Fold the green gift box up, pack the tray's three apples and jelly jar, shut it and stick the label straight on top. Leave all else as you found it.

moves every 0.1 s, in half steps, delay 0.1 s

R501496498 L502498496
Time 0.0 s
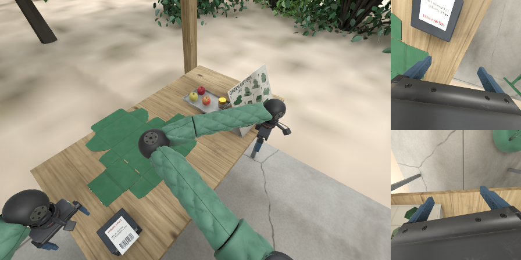C548 R582676384500600500450500413110e465631346 L395670285500600500450500413110e363631163

R502492496 L501494498
R502484496e492496494 L501484498e500494506
R502472496e492484494 L502472496e500482506
R502460496e492472494 L502460496e500470506
R502452496e492466494 L502452496e501466509
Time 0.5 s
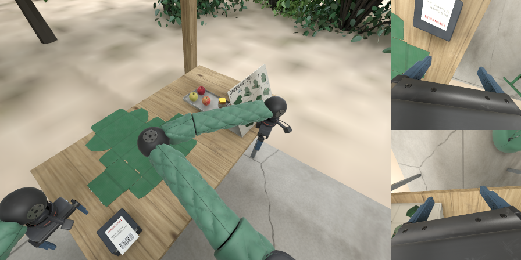C548 R582672384500600500450500413110e465628346 L395666285500600500450500413110e363628163

R501442498e492462494 L501442498e501460509
R501444498e492462494 L501446498e501460509
R501452498e492464494 L501452498e500462506
R501454498e492466494 L501454498e500464506
R501454498e492468494 L499454497e500466506
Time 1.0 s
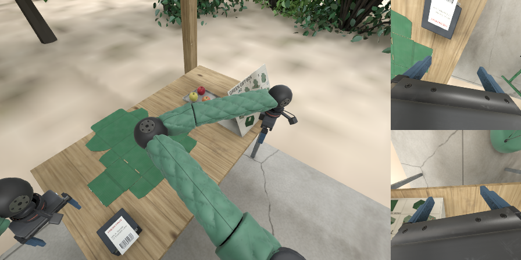C548 R582659384500600500450500413110e465615346 L395653285500600500450500413110e363615164

R501452498e490466493 L500452496e500464506
R502456496e490466493 L502456496e499464506
R502454496e490466493 L502454496e501464509
R502456496e490468493 L501456498e501466509
R501456498e490470493 L501458498e501468509
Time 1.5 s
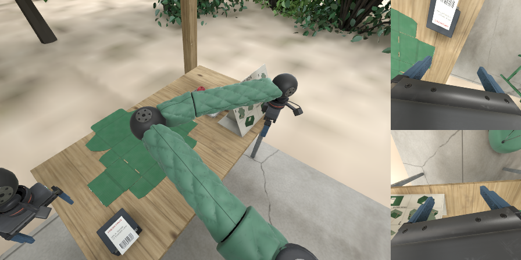C548 R582647384500600500450500413110e465603346 L395640285500600500450500413110e363603163

R501456498e490470493 L502458496e501468509
R502458496e490472493 L502460496e499470508
R502458496e490470493 L502458496e499468508
R502464496e490472493 L502464496e499470508
R502476496e490484493 L501476498e499478508
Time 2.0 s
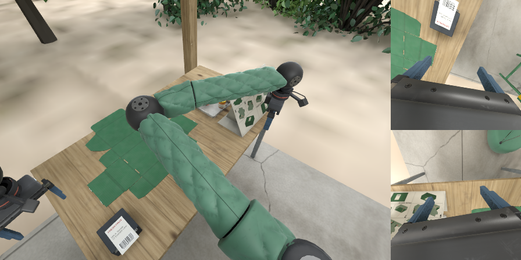C548 R582636384500600500450500413110e465592346 L395630285500600500450500413110e363592163

R501488498 L501488498
R501494498
hold
hold
hold
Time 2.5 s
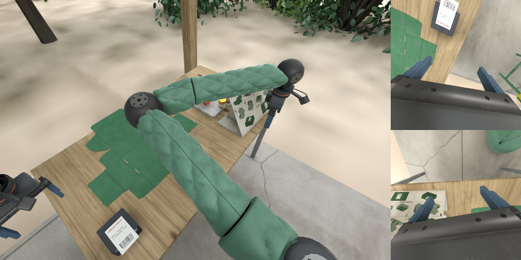C548 R582635384500600500450500413110e465589346 L395628285500600500450500413110e363589163

hold
B501501493
B503502479
B506504464
B509506451
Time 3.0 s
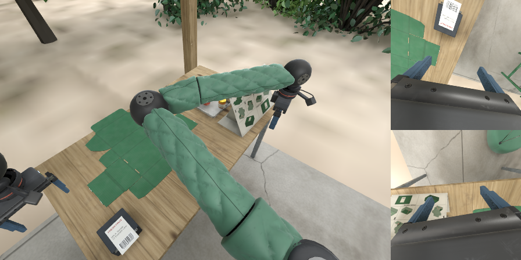C548 R589634382500600500447500415110e469589348 L398628290500600500446500416110e362589168

B511507441
B512508433
B512508431
B512507430
B511507436
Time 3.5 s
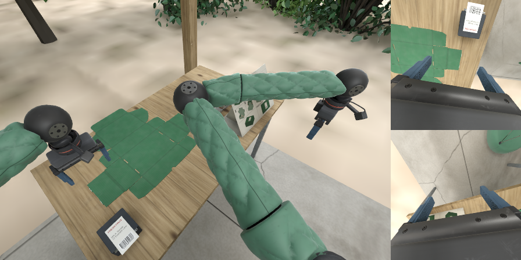C548 R626635365500600500428500430110e500589360 L419628321500600500428500430110e355589209

B509506443
B507505456
B505503470
B503502485
hold
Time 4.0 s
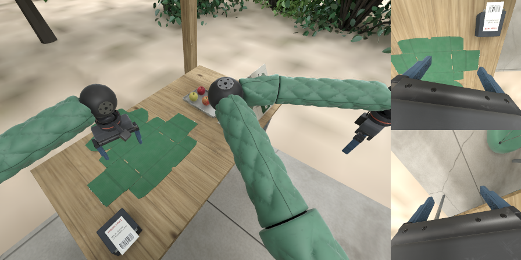C548 R650635348500600500418500443110e528589365 L439628339500600500418500443110e357588243

hold
hold
hold
hold
hold
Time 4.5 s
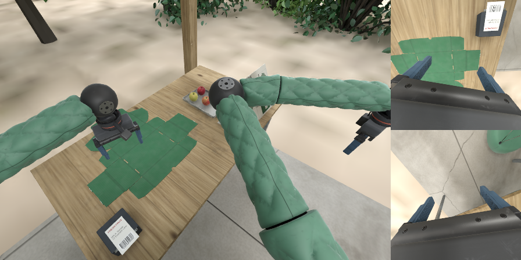C548 R651635348500600500418500443110e529589365 L439628339500600500417500444110e357588244

hold
hold
hold
E501500
E514505
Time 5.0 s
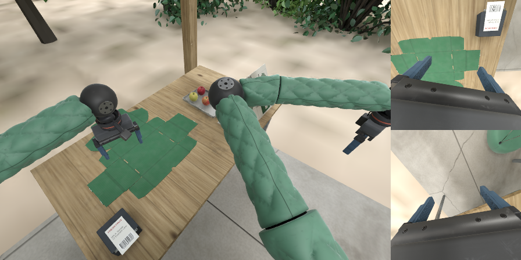C548 R650634348500600500418500443110e528589365 L439628339500600500418500443110e357589244

E542513
E575524
E602533
E613536
E604533
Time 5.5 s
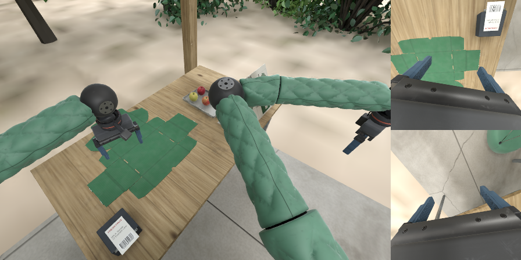C548 R650634348500600500418500443110e528589365 L439628339500600500418500443110e357589244

E575524
hold
hold
hold
hold
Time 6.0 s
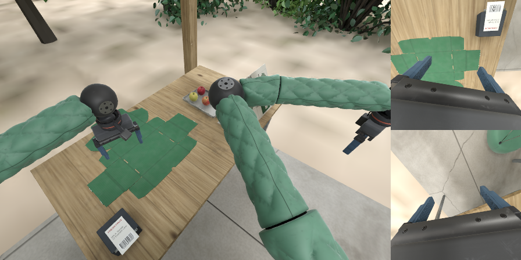C548 R650635348500600500418500443110e528589365 L439628339500600500418500443110e357589244

hold
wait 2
L495512494500516500460
L491530489500534500460
L487546487502548501460
L484556484501560503460
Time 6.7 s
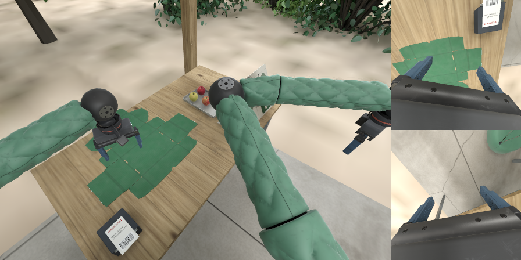C548 R650635348500600500418500443110e528589365 L438633338500600500409500458096e356591243

L482562483501566503480e488544492
L482562483501566503500e488540489
L485560483501566503500
L487560484501566503500
L484562484502566501500
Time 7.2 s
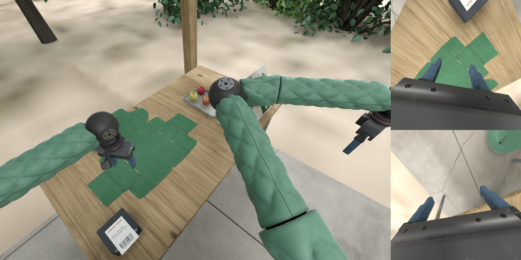C548 R650634348500600500418500443110e528589365 L433650335498600501402497518065e352601239

L481560485502566501500
L482558483501564503500e490536486
L485558483501562503500e492532487
L489548488501552503500e496524492
L490538490499540502500
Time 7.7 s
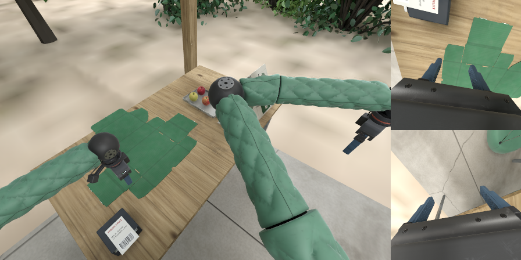C548 R650635348500600500418500443110e528589365 L429667331497600503429496571065e348611234

L495516494500522500500
hold
hold
hold
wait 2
L499494497
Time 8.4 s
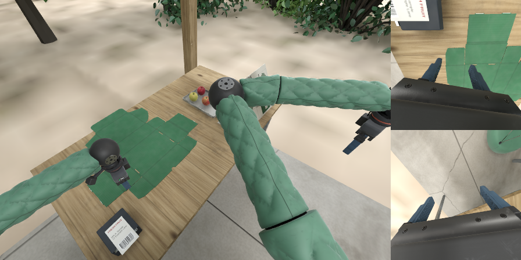C548 R650634348500600500418500443110e528589365 L428671330497600504440496580065e347614232

hold
hold
L501496496
hold
R502494501499498497500
R510474521499494487500
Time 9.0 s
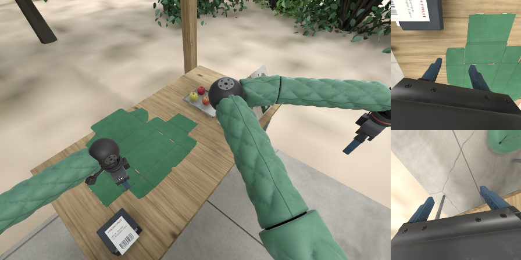C548 R650634348500600500418500443110e528589365 L428670330497600504440496580065e347613232

R518450544498486472500
R520428570494480459500
R518414587492476451500
R509408596493474449500
R498406598493476449500 L499498497
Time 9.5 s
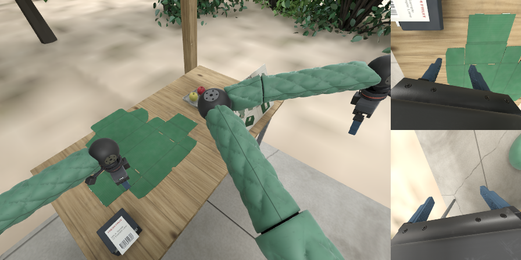C548 R655618366533594497432522430110e519598363 L428670330497600503440496580065e347613232

R485406599495476451500
R474408601494476452500
R465410600496476453500
R458412597496476453500
R445412598496476453500
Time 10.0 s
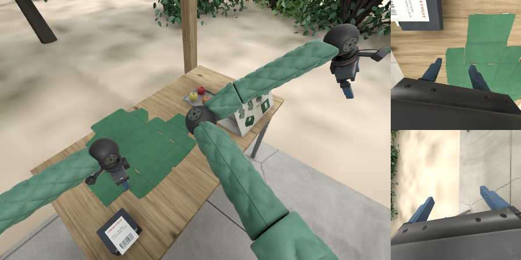C548 R650596391567574503460540417110e508614359 L428671330497600504440496580065e347613232

R438418593497478454500
R432420592499478456500
R426420590499478456500
R423422583499478456500
R413422584500478454500
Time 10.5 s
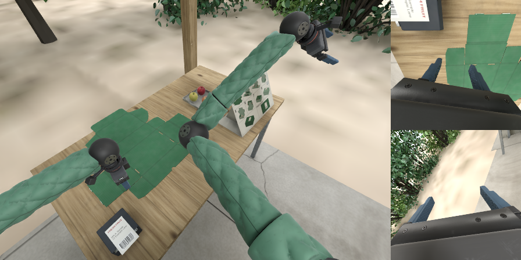C548 R630572420591537520501546411110e501629354 L428671330497600504440496580065e347613232

R408422580501478452500
R406424574501480452500
R400422572502480448500
R396420567503480446500
R393418560505480443500
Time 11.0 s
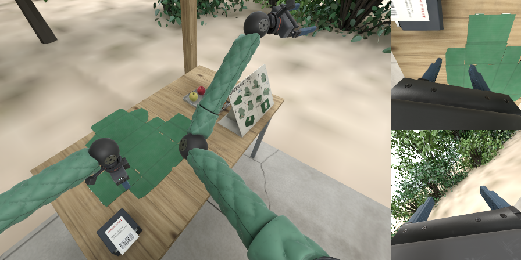C548 R607554439593499536533539414110e501643351 L428671330497600504440496580065e347613232

R394418551505482440500
R396418545505484436500
R401418534506486434500
R408420524508488432500
R413426513508490432500
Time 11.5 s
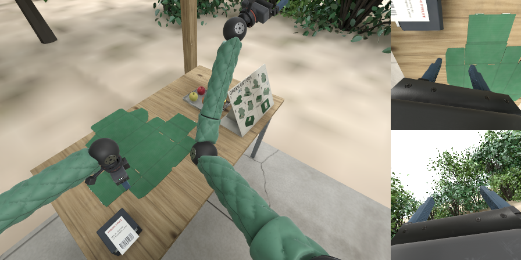C548 R579534454572450548561515422110e512657353 L428671330497600504440496580065e347613232

R422434504508492432500
R426440498506496431500
R435452492506498431500
R437462489506498431500
R444474486502500433500
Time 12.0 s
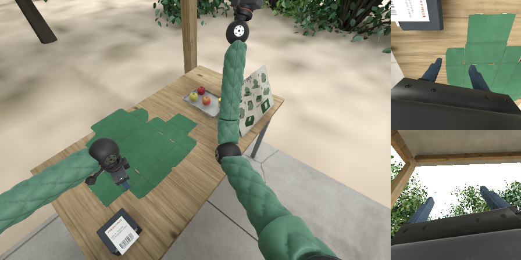C548 R556518456522414546562476426110e539666358 L428671330497600504440496580065e347613232

R449484487501502435500
R454496485500502440500
R467506487499504446500
R472512488497504452500
R475514490496504456500
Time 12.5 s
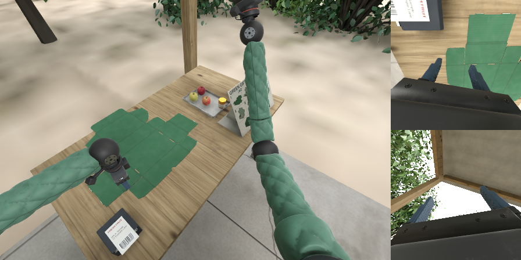C548 R544518455476415547539447425110e581666361 L428670330497600504440495580065e347613232

R482514490498504464500
R492506490499502480500
hold
hold
R494492491
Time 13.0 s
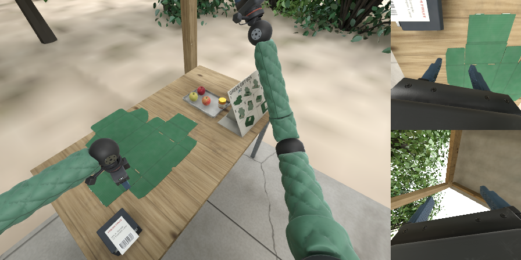C548 R541522455460423550525439425110e606659358 L428670330497600504440495580065e347613231

R495492489501500498500
R488496492499500497500
R473504496497498493500
R444514500496498488500
R423524503495498482500
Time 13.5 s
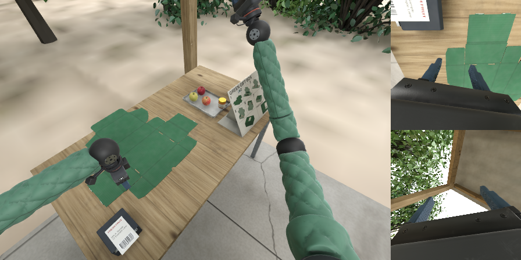C548 R537523456457425550523437426110e607658358 L428670330497600504440496580065e347613232

R395540505494496477500e499478509
R378550504493494471500e492476512
R359562500492494465500e481476514
R341572495494492459500e470476516
R325586487496490453500
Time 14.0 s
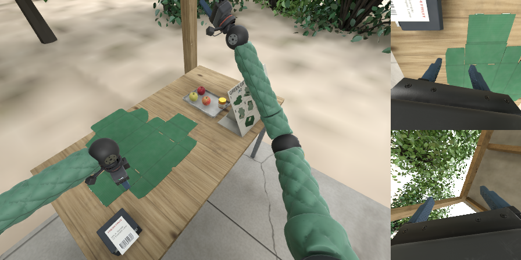C548 R505538459437442552509428431110e601656361 L428670330497600503440496580065e347613232

R317600476497488447500
R309614464500486444500
R311624450502482441500
R310640438506480434500e432474518
R322646427509476434500e432466518
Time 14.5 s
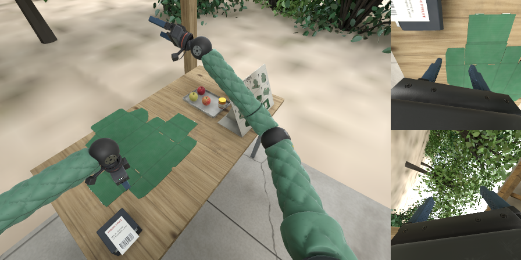C548 R454569451411482542481431430110e589650365 L428671330497600503440496580065e347613232

R342650419510474432500e430464517
R360656411513470431500e424466516
R378662406514468430500e423464513
R400660405516466431500e422460512
R427654409518464432500e426458510
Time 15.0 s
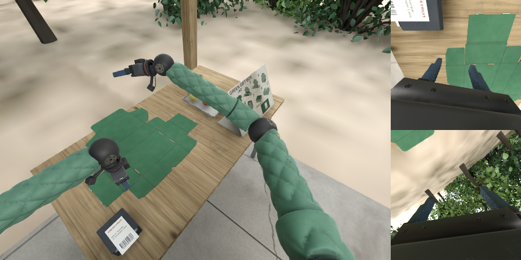C548 R415613429409537519466459416110e574640369 L428670330497600503440496580065e347613232

R450648414516464434500e425460507
R471638422515464435500e425462504
R492624431516464438500e427458503
R506608441514466441500e432464500
R520596453511468445500e433466498
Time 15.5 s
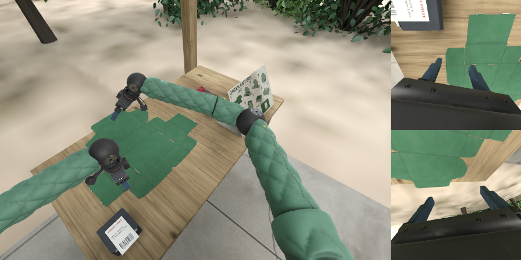C548 R406648411437578504479488403110e560628371 L428671330497600503440496580065e347613232

R528580463508470450500e439464497
R535566471507472454500e445470496
R536552476507476458500e450474495
R536540483505480465500e453480494
R534530489504484469500e457484495
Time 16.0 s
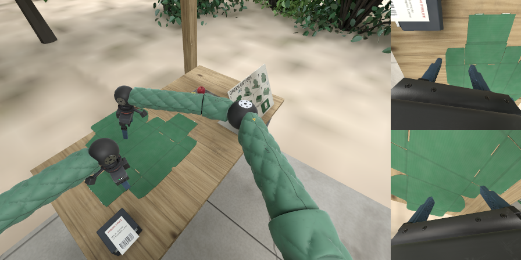C548 R414671401481598499506501400110e549618371 L428671330497600504440496580065e347613232

R530520492503486475500e460484494 L501494498
R523516494501490481500e467498495
R514502497501494488500e475496495
R511506495500498493500
R504496498
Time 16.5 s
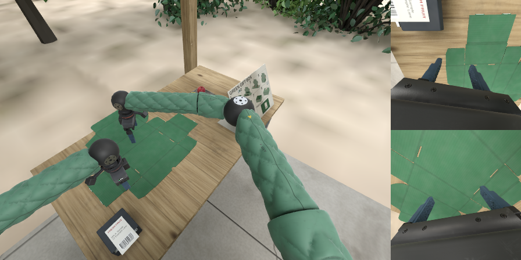C548 R421677400499600500516500401110e545613371 L428671330497600504440496580065e347613232

hold
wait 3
R502494497
hold
hold
R499496497
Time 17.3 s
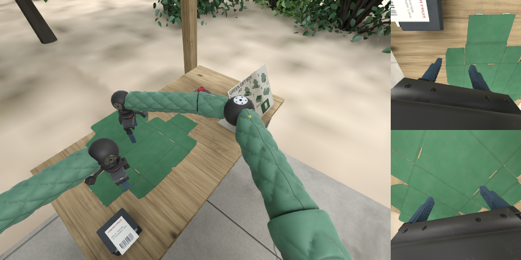C548 R421676400500600500516500401110e545612371 L428670330497600504440496580065e347613232

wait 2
R501516498
R500544500
R502576501501498498500
R501598503e471554492
R499600502e472554491
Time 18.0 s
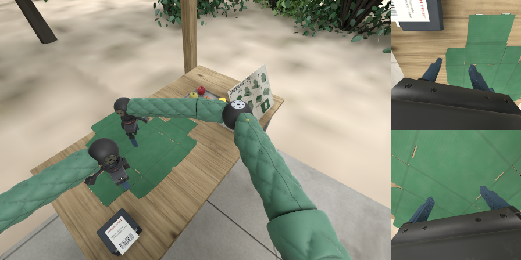C548 R421686400500600500516500401110e544618370 L428670330497600504440495580065e347613232

R500584500e472550491
R503562499e477542491
R503538499
R501526498 L501502498
R501518498 L501512498
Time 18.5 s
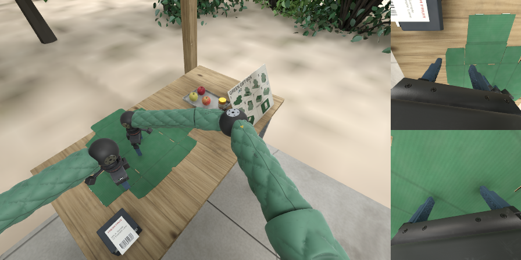C548 R421707401501600500517500401110e542627369 L428670330497600504440496580065e347613232

R501510498 L502522501
L501528503
R491504489500502500500 L501536503
R478506475500506500500 L501542503
R462506460500512500500 L501548503
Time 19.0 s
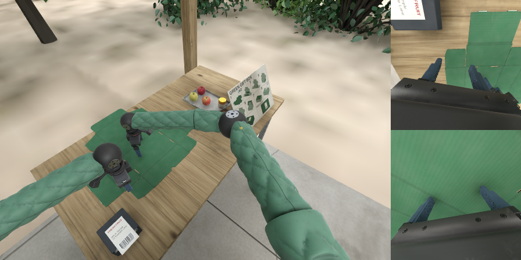C548 R420709400500600500516500401110e541629369 L428679330497600503440496580065e348617232

R450506449500514500500e443510485 L499550502
R444506444502516501500 L500548500
R441506440500516500500 L500546500e505526506
R445506443500516500500 L501540498
R445506443500516500500 L501536498
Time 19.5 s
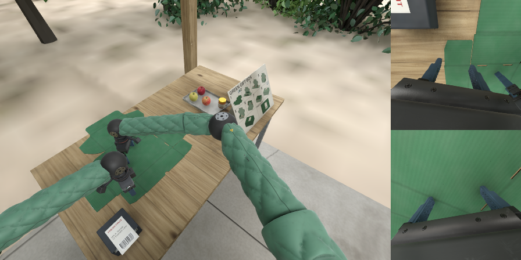C548 R408709389500600500503500400110e531629367 L428691331497600504440496580065e349624233

R452506450500514500500 L501528498
R461506461502512501500 L501520498
R476506474 L501510498
hold
hold
